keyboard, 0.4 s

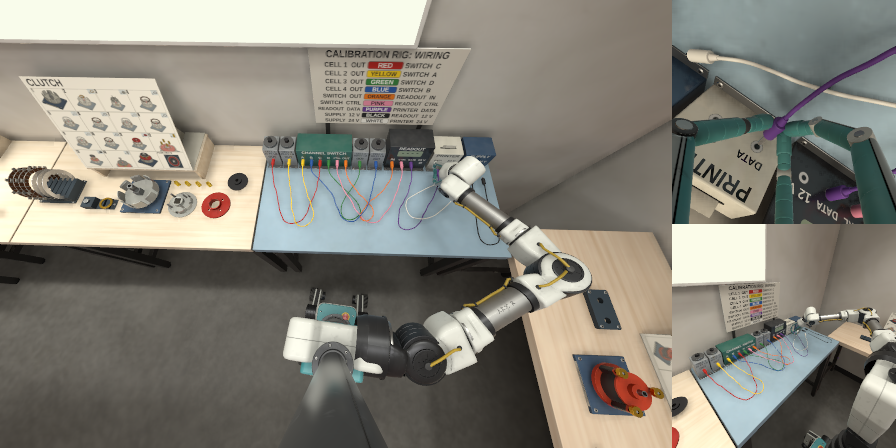R 451 870 578, 8 85 53, -99 11 -2, 6, tips 0 -18 197, 2 4 198, -5 3 198. Base. Camera 916, -1 93 36, 100 1 0

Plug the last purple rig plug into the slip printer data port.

> a1 r1 w6 i2 e1 z22
